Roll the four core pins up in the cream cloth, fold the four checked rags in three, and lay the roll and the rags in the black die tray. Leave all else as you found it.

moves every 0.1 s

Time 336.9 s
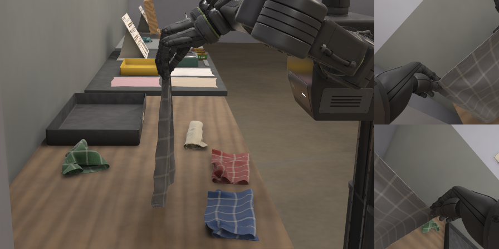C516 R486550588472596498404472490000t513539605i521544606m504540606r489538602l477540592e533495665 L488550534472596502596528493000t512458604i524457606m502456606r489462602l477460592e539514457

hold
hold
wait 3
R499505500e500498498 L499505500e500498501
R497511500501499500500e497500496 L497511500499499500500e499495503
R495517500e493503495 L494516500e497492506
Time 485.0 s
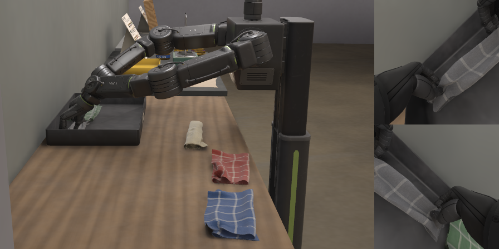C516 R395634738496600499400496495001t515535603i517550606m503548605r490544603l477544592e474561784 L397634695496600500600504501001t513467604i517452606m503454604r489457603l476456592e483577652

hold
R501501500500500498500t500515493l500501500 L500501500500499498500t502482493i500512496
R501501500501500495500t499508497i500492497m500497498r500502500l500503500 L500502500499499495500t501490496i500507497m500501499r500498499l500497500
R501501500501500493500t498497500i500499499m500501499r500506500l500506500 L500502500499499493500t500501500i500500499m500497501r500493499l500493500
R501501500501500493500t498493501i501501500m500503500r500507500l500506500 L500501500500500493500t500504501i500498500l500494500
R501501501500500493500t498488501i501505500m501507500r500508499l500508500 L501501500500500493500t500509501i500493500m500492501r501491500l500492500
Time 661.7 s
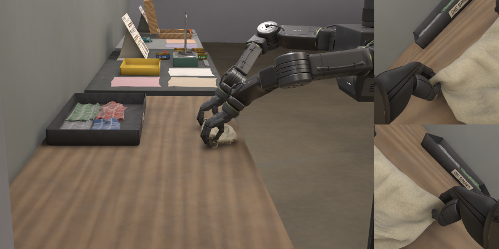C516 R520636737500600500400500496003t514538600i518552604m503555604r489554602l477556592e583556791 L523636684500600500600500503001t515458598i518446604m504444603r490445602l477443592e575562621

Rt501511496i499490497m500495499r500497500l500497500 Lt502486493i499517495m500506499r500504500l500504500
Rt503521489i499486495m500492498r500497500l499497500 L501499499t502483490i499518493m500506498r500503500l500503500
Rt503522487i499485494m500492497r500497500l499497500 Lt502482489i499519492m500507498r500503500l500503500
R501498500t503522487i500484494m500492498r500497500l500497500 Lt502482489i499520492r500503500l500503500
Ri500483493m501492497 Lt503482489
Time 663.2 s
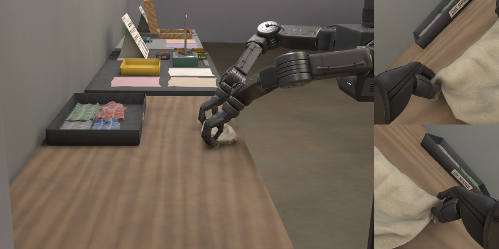C516 R520636737500600500400500497000t518543600i525552605m503546603r489545602l477547592e583555792 L523636684500600500600500503000t516457599i520446606m504448604r490452602l477451592e575561621

hold
Lt501479486m500507497r500501500l500501500
Ri490481492 Lm501508497r500502500l500502500
Lt502479487
R501499499i493479491 L501499500
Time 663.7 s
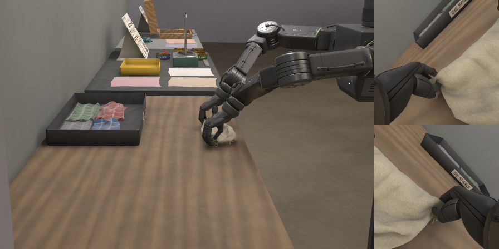C516 R520636737500600500400500496000t516544599i515555606m503545603r490545602l477546592e583555792 L523636684500600500600500504000t515456599i525449605m503450604r490454602l477452592e575561621

R501498499t501521486i501475490m501495498 L501497500
R501496498500500501500 L501496500t502479486i492521491r500501500
R501494498 L501495501m500509496l500501500e499495503
R501493498 L501494501
R501492498 L501492501i498525489
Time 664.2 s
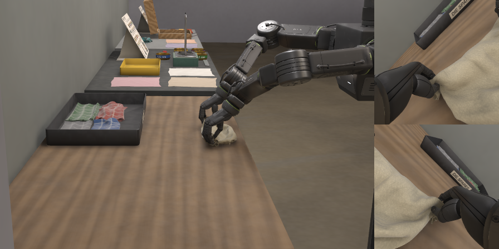C516 R520634736499600500400499496000t518544599i519555606m503545603r490545602l477546592e583554792 L523634685500600500600500503000t511455599i516446606m502450604r490455602l477453592e575560622

R502492498 L501492501
R501491498 L501491501
R501491497 L501492501
R501491497 L501491501t504479486
R501492497 L501491501
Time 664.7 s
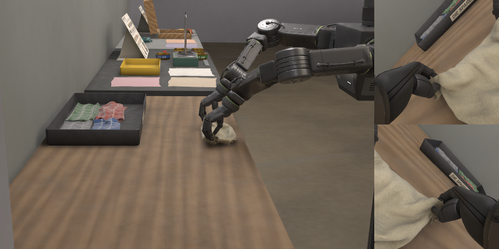C516 R520631735499600500400499496000t518544599i519555606m503545603r490545602l477546592e583553792 L522631685500600500600500504000t513455599i521447606m503450605r490455602l477454592e575558622

R502492498m500494497 L501491500
R502493499 L501492500
R501493499 L501493500
R501494499t500521486r500499500l500499500 L501495501
hold
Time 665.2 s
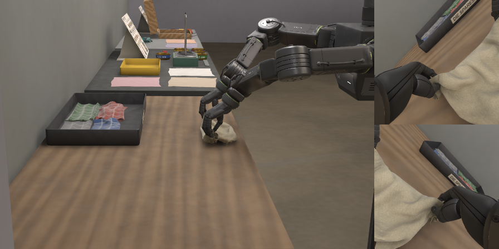C516 R520629735499600500400499496000t518544599i519555606m503544603r489544602l477546592e584552792 L522629686500600500600500503000t513455599i521447606m503450605r490455602l477454592e575557621

L501498500
Ri498474489m501495498
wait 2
R501498499 L501497499
R501497499 L501496499
R501495499 L501495500
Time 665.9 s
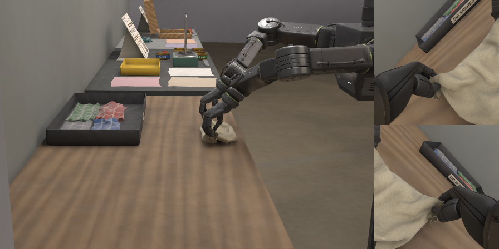C516 R520629735500600500400500496000t518544599i518555606m503544603r490544602l477545592e584551792 L522628686500600500600500503000t513455599i521447606m503450605r490455602l477454592e575557621

R502494498 L501494500
R502493498 L501493500
R502493498 L501493500
R501493499 L501493499
R501493499 L501493499500499500500
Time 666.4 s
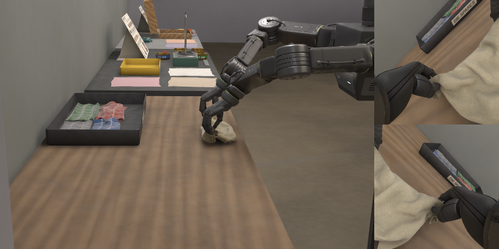C516 R520626734500600500400500496000t518544599i518555606m503544603r490544602l477545592e584550792 L522626686500600500600500503000t513455599i521447606m503450605r490455602l477454592e575556621

R501494499e498493496 L501493499
R501494499500500499500e498493496 L502494500
Re499496498
R501496499500500500500
hold
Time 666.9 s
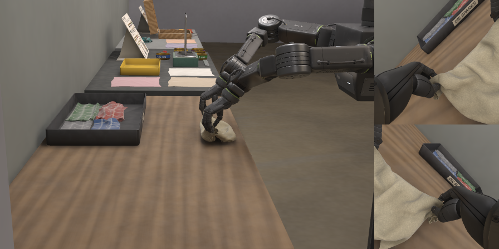C516 R520625734500600500400500496000t518544599i518555606m503544603r490544602l477545592e584549792 L522625686500600500600500504000t513455599i521447606m503450605r490455602l477454592e575555621

hold
R502499500
hold
L501498499
hold
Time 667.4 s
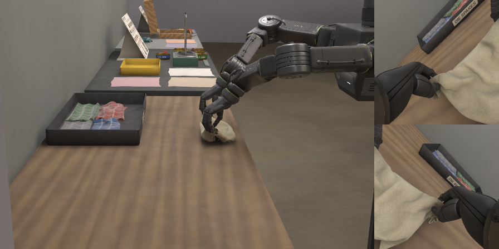C516 R520625734500600500400500496000t518544599i518555606m503544603r490544602l477545592e584549792 L522625686500600500600500504000t513455599i521447606m503450605r490455602l477454592e575555621

hold
hold
hold
hold
hold
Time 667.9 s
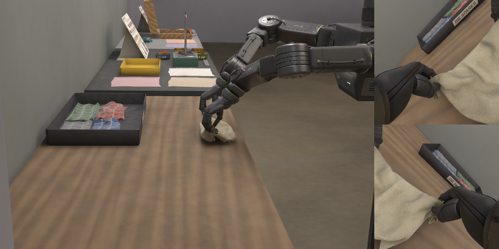C516 R520625734500600500400500496000t518544599i518555606m503544603r490544602l477545592e584549792 L522625686500600500600500504000t513455599i521447606m503450605r490455602l477454592e575555621

hold
hold
hold
hold
hold
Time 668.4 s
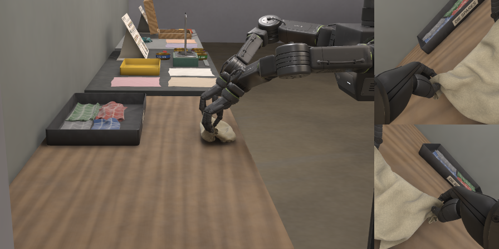C516 R520625734500600500400500496000t518544599i518555606m503544603r490544602l477545592e584549792 L522625686500600500600500504000t513455599i521447606m503450605r490455602l477454592e575555621

hold
R501495499500500501500 L501496499501500501500
R501493499 L501493499501500502500
R501490499500500502500 L501490499500500503500
R501489500500500503500 L501489499500500503500e500494500
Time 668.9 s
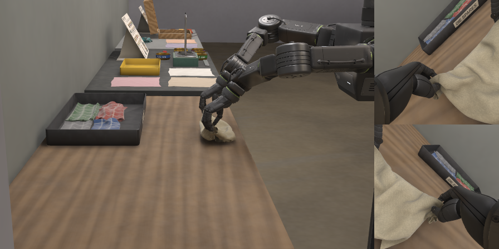C516 R520623734499600500400499496000t518544599i518555607m503544603r490544602l477545592e584548792 L522623686498600500600502504000t513455599i521447606m503450605r490455602l477454592e575554621

R501488500500500504500 L501488500500500504500e500491501
R501487500500500504500 L500487499500500504500e501492498
R501486499500500504500 L500486499500501504500e501492498
R500485499500500504500 L500485499500500504500e501494498
R500485499500500504500 L501484499500500504500
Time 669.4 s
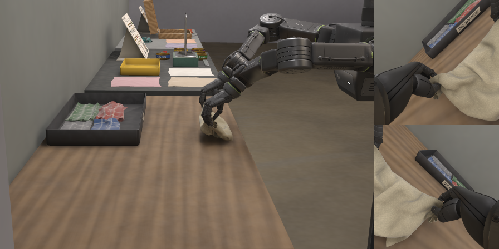C516 R520618734493600500400493496000t518544599i518555607m503544603r490544602l477545592e585547794 L521618686493600500600507504000t513455599i521447606m503450605r490455602l477454592e576551620

R500485500499500504500 L501485499500500504500
R500484500499500504500 L501485499500500504500
R501485500500500504500 L500485500500501505500
R501485499500500504500 L500485500500500505500
R501486499500500504500 L500486499500500504500
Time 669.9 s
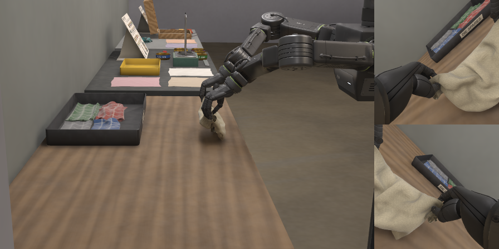C516 R519613734488599500401488496000t518544599i518555607m503544603r490544602l477545592e587546795 L521613686487599500599513504000t513455599i521447606m503450605r490455602l477454592e576549619

R500487499500500504500 L500487499500500504500
R500488500500500504500 L501487499
R501489500 L501489499500500503500
R501490500500500503500e501495500 L501490499
L501493499500500502500
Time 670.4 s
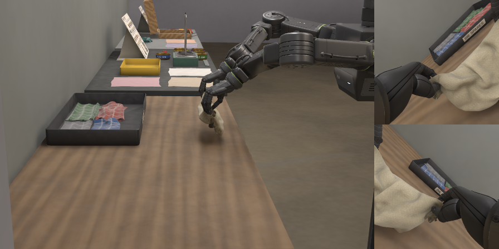C516 R518609735483599500401483496000t518544599i518555607m503544603r490544602l477545592e588544796 L520609686483599499598517504000t513455599i521447606m503450605r490455602l477454592e576547618

hold
hold
hold
hold
hold
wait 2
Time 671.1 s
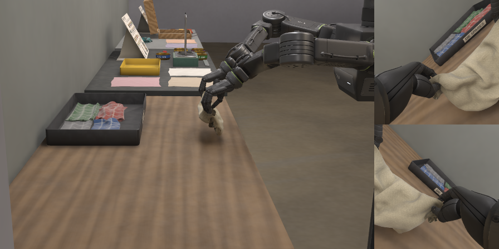C516 R518609735483598500402483496000t518544599i518555607m503544603r490544602l477545592e588544796 L520608686482598499598518504000t513455599i521447606m503450605r490455602l477454592e576547618

R497497499 L497498499501500501500
R492497499499500501500 L492498499
R487497498499500502500 L487498498500500502500
R485498498 L484498498500500502500e498500506
R483498499500500503500 L483498499500500503500
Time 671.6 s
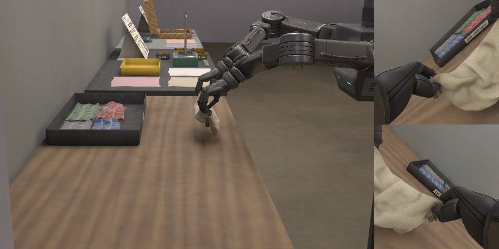C516 R514608734482598499402482496000t518544599i518555607m503544603r490544602l477545592e587544795 L516608686481598499598519504000t513455599i521447606m503450605r490455602l477454592e576547619

R483498499500500503500t500521486 L483497499
R483497499500500503500 L483497499500500503500
R483497499500500503500 L483497498500500503500
R484497498500501503500 L484498498501500504500
R485498498499501504500 L485498498
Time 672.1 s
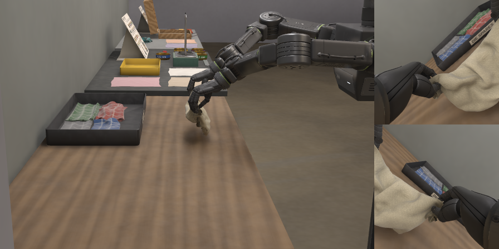C516 R507608734479598499402479496000t517545599i518555607m503544603r490544602l477545592e584545792 L509608686478598499598522503000t513455599i521447606m503450605r490455602l477454592e575548622

R486498498499500504500t500521486 L487498499500500504500
R488498499499500504500 L488498499500500504500
R489497499500500504500 L490498499500500504500
R491499499500500504500e495503493 L491500499500500504500
R493505499500500504500e495505494 L493506499500500504500e499505507
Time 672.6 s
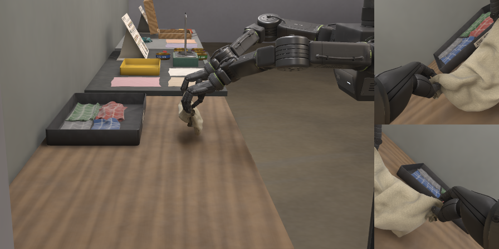C516 R500608734473596499404473497000t517545600i518555607m503544603r490544602l477545592e582547789 L502608686473596499596527503000t513455599i521447606m503450605r490455602l477454592e575550624

R496512499500500504500e495510494 L495512499500500504500
R500515500500500504500e496512496 L500514499
R505514500 L505513500500500503500
R512511500 L512510500
R518508500 L518509500
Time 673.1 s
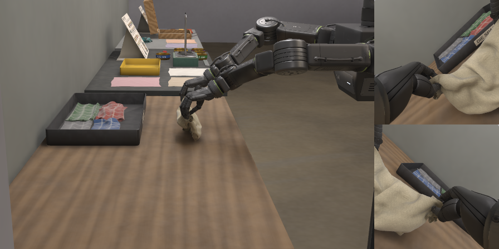C516 R500614734469595499405469497000t517545600i518555607m503544603r490544602l477545592e582550789 L501614686469595499595531503000t513455599i521447606m503450605r490455602l477454592e574553625

R521507500 L521507500
R522506501 L522506500
R520505500500500499500 L520505499501500499500
R519504500 L519504499
R517504500500500498500 L517504499501500498500
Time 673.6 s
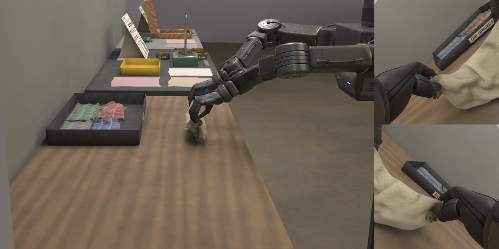C516 R507617734470595499405469497000t517545600i518555607m503544603r490544602l477545592e584553793 L509617686469595499595531503000t513455599i521447606m503450605r490455602l477454592e575555622

R516503500 L517503500500500498500
R515503500 L515503500
R515502500500500499500 L514502500500500499500e500499499
R513501500 L513501500500500499500e500499498
R512500500500500499500 L512500500500500499500e500499499
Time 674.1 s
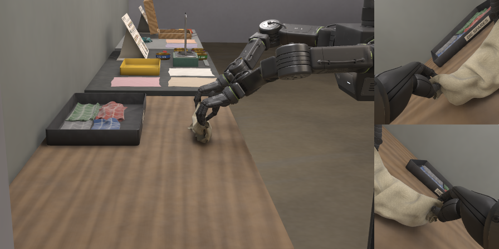C516 R513619734471596499404471497000t517545600i518555607m503544603r490544602l477545592e586553795 L515619686471596499596529503000t513455599i521447606m503450605r490455602l477454592e575555621

Le500499501
R505499499 L505499499
hold
hold
hold
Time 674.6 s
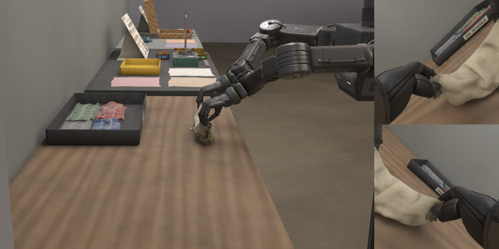C516 R515620734472596499404472497000t517545600i518555607m503544603r490544602l477545592e586554796 L517620686472596499596528503000t513455599i521447606m503450605r490455602l477454592e575555620

hold
hold
hold
hold
R505500500500500499500 L505500499501500499500
R508502500500500498500e500496500 L508503499501500498500
